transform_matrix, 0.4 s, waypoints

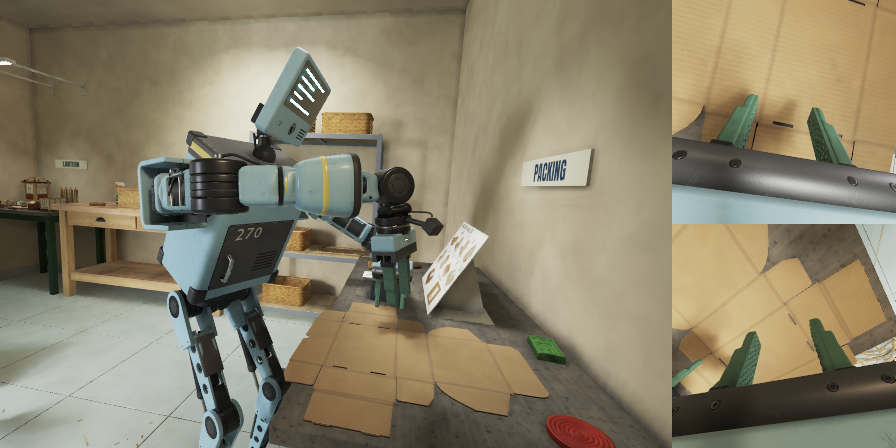R 628 -107 187, 13 6 -99, 5 -100 -6, 55. L 518 94 78, 22 -50 -84, -91 -41 1, 55. Base. Camera 872 -676 391, -57 81 -12, 81 58 5
right matrix: 0.990 0.048 0.135 0.628 0.040 -0.997 0.064 -0.107 0.138 -0.058 -0.989 0.187; gripper: 0.055
left matrix: 0.351 -0.910 0.220 0.518 -0.763 -0.414 -0.496 0.094 0.543 0.006 -0.840 0.078; gripper: 0.055
base: 0.000 0.000 0.000

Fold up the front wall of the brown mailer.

right matrix: 0.975 0.071 0.210 0.685 0.052 -0.994 0.097 -0.171 0.215 -0.083 -0.973 0.092
left matrix: 0.352 -0.909 0.224 0.526 -0.762 -0.417 -0.495 0.076 0.544 0.004 -0.839 0.041
